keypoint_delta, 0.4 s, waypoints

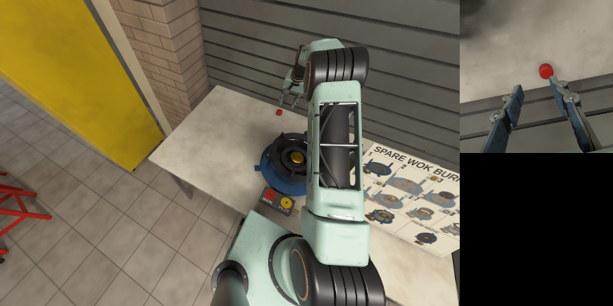R 307 586 668, 10 97 23, -90 -1 43, 48. Base. Camera 710, 0 86 52, 100 0 0

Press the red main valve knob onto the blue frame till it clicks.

R484547534510496503515497511 B500500500
